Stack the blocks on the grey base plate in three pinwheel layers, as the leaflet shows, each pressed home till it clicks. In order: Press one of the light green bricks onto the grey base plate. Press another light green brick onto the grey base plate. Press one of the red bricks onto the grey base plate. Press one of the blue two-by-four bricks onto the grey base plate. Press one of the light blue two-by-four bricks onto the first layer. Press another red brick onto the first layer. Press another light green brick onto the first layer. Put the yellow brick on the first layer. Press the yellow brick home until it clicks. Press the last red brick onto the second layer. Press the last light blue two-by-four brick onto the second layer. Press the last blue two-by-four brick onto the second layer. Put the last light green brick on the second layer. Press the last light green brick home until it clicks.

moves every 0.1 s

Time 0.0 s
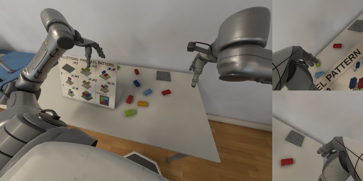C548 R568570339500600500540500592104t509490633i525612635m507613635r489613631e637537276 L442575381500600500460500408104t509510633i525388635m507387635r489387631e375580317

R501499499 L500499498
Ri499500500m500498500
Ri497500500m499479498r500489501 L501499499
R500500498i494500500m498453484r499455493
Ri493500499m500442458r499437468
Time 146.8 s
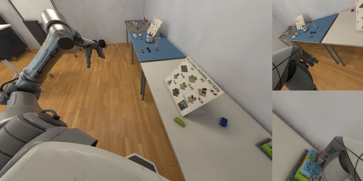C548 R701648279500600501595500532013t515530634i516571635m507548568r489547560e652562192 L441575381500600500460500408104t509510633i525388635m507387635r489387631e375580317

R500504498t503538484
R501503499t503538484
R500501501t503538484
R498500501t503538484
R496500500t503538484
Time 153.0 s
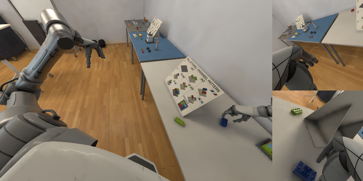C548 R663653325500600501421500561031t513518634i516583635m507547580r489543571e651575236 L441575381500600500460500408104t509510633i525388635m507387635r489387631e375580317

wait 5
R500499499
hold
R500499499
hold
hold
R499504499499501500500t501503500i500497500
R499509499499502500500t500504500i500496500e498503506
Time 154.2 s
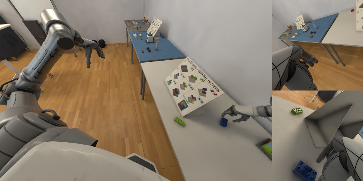C548 R663654325500600500421500561030t513518634i517582635m507547580r489543571e650575237 L441575381500600500460500408104t509510633i525388635m507387635r489387631e375580317

R498515500500503500500t501516498i501484497m500500498r500500498e498506507
R498516500500502500500t500501500i500499500m499500500r500500501
R499514499t500499500m500500501r500500501
R500509499t499494501r500500501
R500504499
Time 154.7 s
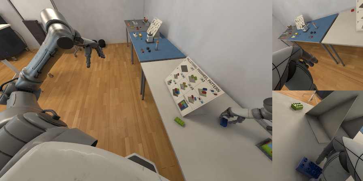C548 R663661325500600499423500564024t514523634i517579635m507547580r489543572e649578239 L441575381500600500460500408104t509510633i525388635m507387635r489387631e375580317

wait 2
R499499499
Rt500502500i499498500
Rt501506500i500495500
Rt502509500i500492500
Rt502511500i501490500
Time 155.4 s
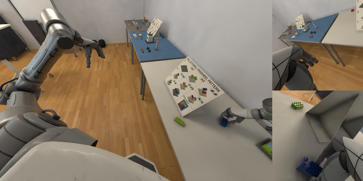C548 R663661325500600499423501564016t515528634i516574636m507547580r489543571e649578239 L441575381500600500460500408104t509510633i525388635m507387635r489387631e375580317

Rt502510500i501489500
Rt501511497i502487496m500500498r500500499
Rt502525490i504473489m500500496r500500497
Rt504537483i506463482
R500498499t504537484i505465484m500500496r500500497
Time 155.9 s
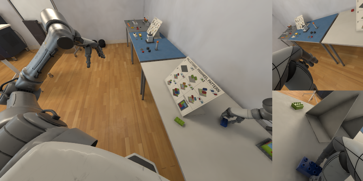C548 R663661325500600499423501564013t515530634i517570635m507547577r489543569e649578239 L441575381500600500460500408104t509510633i525388635m507387635r489387631e375580317

R500490499500501500500t504539484i506464484m500500497r500500497
R501482498500502500500t504538484i505464483m500500497r500500497
R505479496501507500500t505538484m500500497r500500497
R509481494501513500500t505538484m500500497r500501497
R513484493500518500500t505538484m500500497r500501497
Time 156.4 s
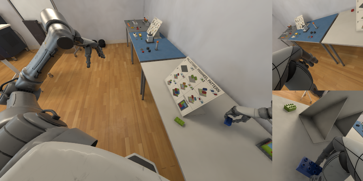C548 R665653324500600500432500573013t515530634i517571635m507547572r489544564e651574234 L441575381500600500460500408104t509510633i525388635m507387635r489387631e375580317

R514487493500519500500t505538484m500500497r500501497
R515489493500520500500t505538484m500500497
R515489493501520500500t505538484m500501498r500501498e504485482
R515488492501520500500t505538484m500501498e504483483
R515488492501520500500t505538484m500501499r500501499
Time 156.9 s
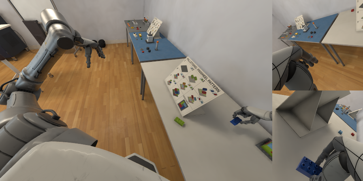C548 R673648320500600500462500592014t515530634i517571635m507548568r489545561e654566224 L441575381500600500460500408104t509510633i525388635m507387635r489387631e375580317

R515488493501521500500t505538484r500501499
R515488493500521500500t505538484
R515488493500520500500t505538484
R514488492501520500500t505538484
R514489492501520500500t505538484
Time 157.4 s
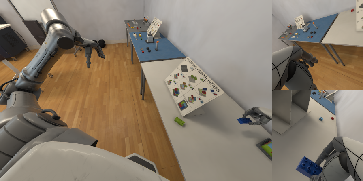C548 R681642317499600500497500600014t515530634i517571635m507548568r489546560e655558217 L441575381500600500460500408104t509510633i525388635m507387635r489387631e375580317

R514489492500520499500t505538484
R515489493500520499500t505538484
R515488493500520500500t505538484
R515489493501521500500t505538484
R515488492501521500500t505538484
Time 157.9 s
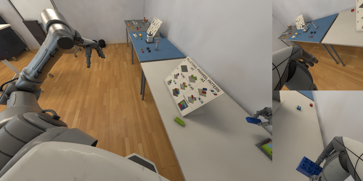C548 R689637314500600500533500594014t515530634i517571635m507548568r489546560e655554212 L441575381500600500460500408104t509510633i525388635m507387635r489387631e375580317

R515488492500521500500t505538484
R514489493500520500500t505538484
R512491495500517499500t505538484
R509493495500512499500t505538484
R504495497500507500500t505538484
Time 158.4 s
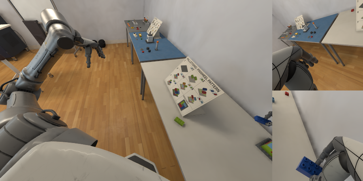C548 R696632311500600500558500581014t515530634i517571635m507548568r489546560e655555209 L441575381500600500460500408104t509510633i525388635m507387635r489387631e375580317

R501498498t505538484
Rt505538484
Rt505538484
Rt505538484
Rt505538484
Rt505538483
Rt505538483
R498499499t505538484
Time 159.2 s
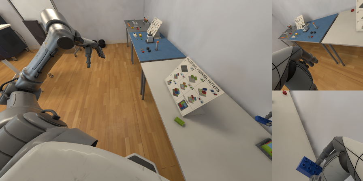C548 R696632311500600500559500580013t515530634i517571635m507548568r489546560e655555209 L441575381500600500460500408104t509510633i525388635m507387635r489387631e375580317

Rt505538484
Rt505538484
Rt505538484
Rt506538484 B501501497
Rt506538484 B506506487
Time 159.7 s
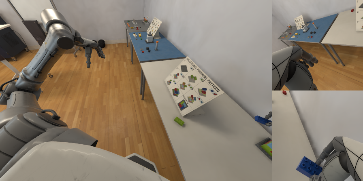C548 R696632311500600500559500580013t515530634i517571635m507548568r489546560e655555210 L441575381500600500460500408104t509510633i525388635m507387635r489387631e375580317

Rt506538484 B513512472
R500499501t506538484 B521518456
Rt506538484 B527523444
Rt506538484 B532528434
Rt506538484 B536530427
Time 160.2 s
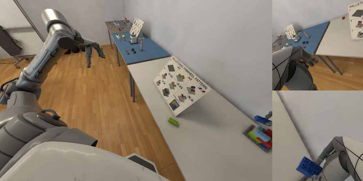C548 R696632311500600500559500580013t515530634i517571635m507548568r489546560e656555212 L442575381500600500460500408104t509510633i525388635m507387635r489387631e374580312

Rt506538484 B538531423
Rt506538484 B538531424
Rt506538484 B536530426
Rt506538484 B532527433
Rt506538484 B527524442
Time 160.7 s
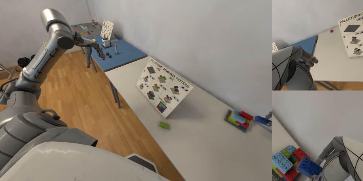C548 R696632311500600500559500581013t515530634i517571635m507548568r489546560e656555210 L441575381500600500460500408104t509510633i525388635m507387635r489387631e374580312

Rt506538484 B521519455
Rt506538484 B515513470
Rt506538484 B508506485
Rt506538484
Rt506538484
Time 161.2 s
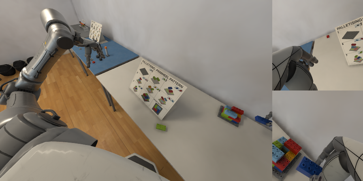C548 R696632311500600500559500581013t515530634i517571635m507548568r489546560e655554208 L441575380500600500460500408104t509510633i525388635m507387635r489387631e375580317

Rt506538484
Rt506538484
Rt506538484
Rt506538484
R499499499t506538484
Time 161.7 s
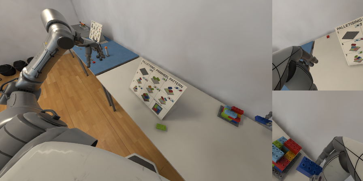C548 R696632311500600500559500580013t515530634i517571635m507548568r489546560e655555209 L441575381500600500460500408104t509510633i525388635m507387635r489387631e375580317

Rt506538484
Rt506538484
Rt506538484
R498499501500502500500t506538484
R496499503500506500500t506538484
R494499506500511500500t506538484
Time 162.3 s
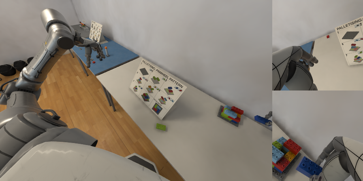C548 R695632312500600500562500578013t515530634i517571635m507548568r489546560e655555209 L441575381500600500460500408104t509510633i525388635m507387635r489387631e375580317

R491499509500515500500t506538484
R489499512500519499500t506538484
R488499513500520499500t506538484
R489499512500520499500t506538484
R489499512500520500500t506538484
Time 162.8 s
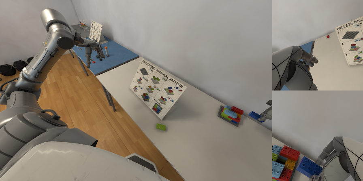C548 R690632317500600500584500555013t515530634i517571635m507548568r489546560e655562216 L441575381500600500460500408104t509510633i525388635m507387635r489387631e375580317

R488500512500520500500t506538484
R488499513500520500500t506538484
R488499512499520499500t506538484
R487499512499521500500t506538484e495511532
R486499513500521500500t506538483e494510533
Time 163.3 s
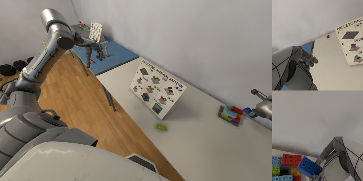C548 R685632324500600501598500521013t515530634i517571635m507548568r489546560e653568228 L441575381500600500460500408104t509510633i525388635m507387635r489387631e375580317

R486500513500520500500t506538483
R486500512499520500500t506538484
R486499513499520500500t506538484
R485499513499520500500t506538484
R485499513499520500500t506538484
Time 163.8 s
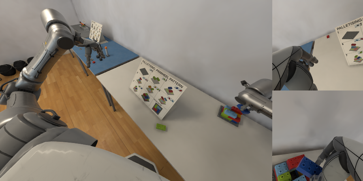C548 R678632330500600501599500489013t515530634i517571635m507548568r489546560e649574244 L441575381500600500460500408104t509510633i525388635m507387635r489387631e375580317

R486500512499520500500t507538484
R490503512500520500500t507538484
R495506512500520499500
R502509511500520499500
R506512510500520500500e480503536
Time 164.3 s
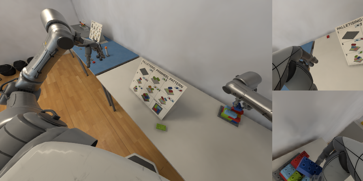C548 R674635337500600500588500452013t515530634i517571635m507548568r489546560e641579260 L441575381500600500460500408104t509510633i525388635m507387635r489387631e375580317

R508514510500519500500e477503536
R506514508500515500500e478505531
R503514503500509499500e484506520
R501511500501504499500
hold
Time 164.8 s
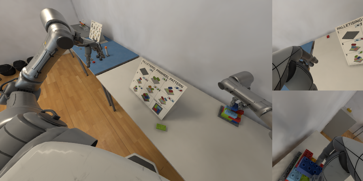C548 R677642341500600500574500433013t515530634i517571635m507548568r489546560e633581271 L441575380500600500460500408104t509510633i525388635m507387635r489387631e375580316

hold
R501499499
hold
hold
hold
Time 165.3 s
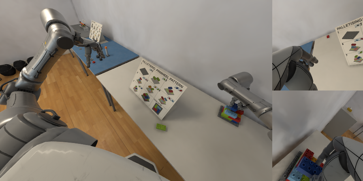C548 R677642341501600501574500433013t515530634i517571635m507548568r489546560e633581272 L441575381500600500460500408104t509510633i525388635m507387635r489387631e375580317

hold
hold
R501499498
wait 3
R495501504
R492503508500501499500
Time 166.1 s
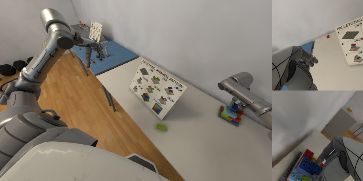C548 R677642341500600501574500433013t515530634i517571635m507548568r489546560e633581272 L441575381500600500460500408104t509510633i525388635m507387635r489387631e375580317

R493504507
R497505502
R500506498
R501509497
R501509497
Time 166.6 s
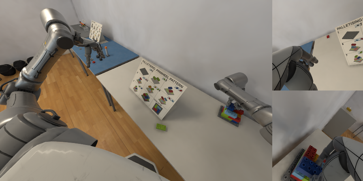C548 R675646343501600501574500433013t515530634i517571635m507548568r489546560e630583275 L441575381500600500460500408104t509510633i525388635m507387635r489387631e375580317

R500508496
R500505496
R500503497
R500502498
R500503498
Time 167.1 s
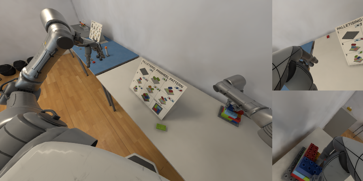C548 R675649342501600501574500433013t515530634i517571635m507548568r489546560e629584275 L441575381500600500460500408104t509510633i525388635m507387635r489387631e375580317

R500503498
R500504498
R501507499
R501510499
R502513500
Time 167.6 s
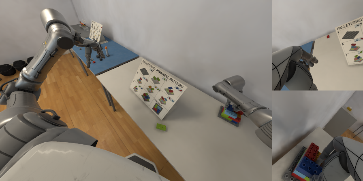C548 R676650343502600501574499433013t515530634i517571635m507548568r489546560e629585276 L442575381500600500460500408104t509510633i525388635m507387635r489387631e376580317

R502515500
R502513500t504538484i506463483
Rt504538484
Rt504538484
Rt504538484
Rt503529490i505472489
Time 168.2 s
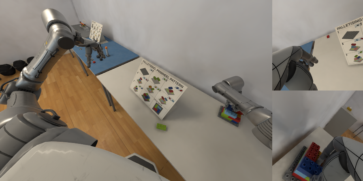C548 R677651344502600501574499433014t515530634i517570635m507548568r489546560e628585278 L442575381500600500460500408104t509510633i525388635m507387635r489387631e377580318

R500505498t501510498i502490498
R499499498t500499500i499500500
R499498498i497500500
Rt500499500i499500500
R498498497i499500500
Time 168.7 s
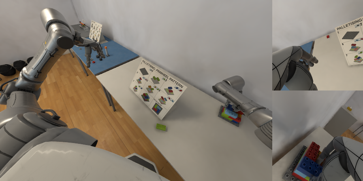C548 R675651343501600501574499433017t515528634i518573636m507548568r489546560e628585275 L441575381500600500460500408104t509510633i525388635m507387635r489387631e375580317

R499497497t500498499i499502499
Rt499493499i499507499m500499504r500499503
R500497499t498490499i499511499m500498507r500499506
R499489499t499492500i500508500m500498508r500499507
R496481498500498500500t499497501m500500507r500499506
